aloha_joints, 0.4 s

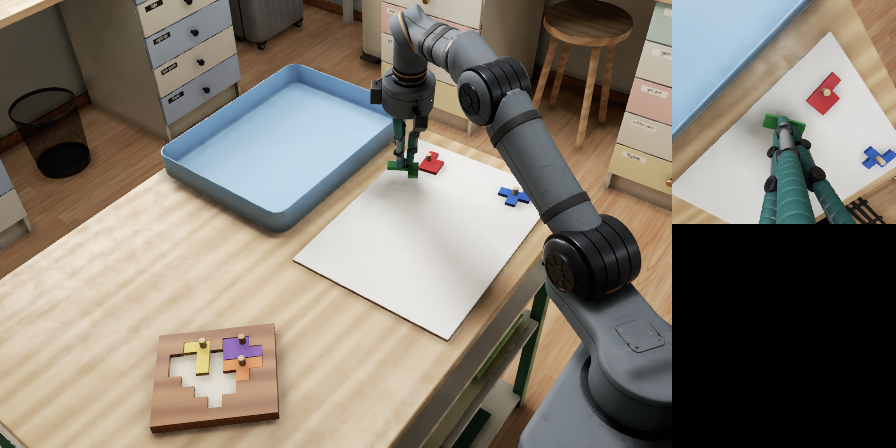R joints 34 -10 54 46 -27 91 -53, 652 -301 69, 6 -3 -100, 3 -100 3, 10. Torso joints 653. Camera 24 652 957, 48 -55 -68, -78 -62 -5
[0.601, -0.171, 0.947, 0.795, -0.474, 1.593, -0.932, 0.08, 0.653]

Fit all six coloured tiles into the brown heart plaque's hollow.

[0.580, -0.248, 0.815, 1.033, -0.430, 1.462, -0.681, 0.02, 0.653]
